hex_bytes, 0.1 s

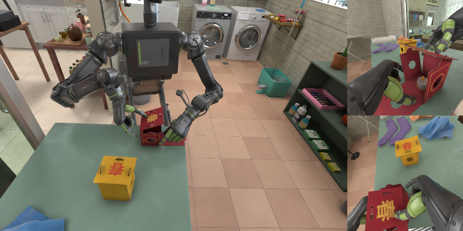R -111 514 545, 74 67 7, -32 44 -83, 52, tips 15 1 125, 15 92 125, 6 43 74, -10 40 66, -21 39 60. L -11 590 553, -64 76 -10, 19 28 94, 54, tips 16 1 124, 15 -94 125, 6 -44 74, -10 -40 66, -21 -39 60. Base. Camera 619, 4 64 77, 100 -6 0

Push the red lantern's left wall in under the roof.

8008008008008008007648097FC7F380080080080080080080080080080080080080E8007F184E823851703800800800800800800800800800800800800800800800800800800
